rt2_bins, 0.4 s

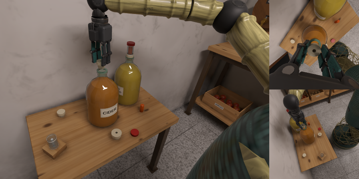R 688 241 366, 0 0 -100, -71 -71 0, 39. Camera 51 296 656, 77 -28 -57, -27 -96 10

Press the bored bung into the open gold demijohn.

0 128 127 125 128 128 128 189
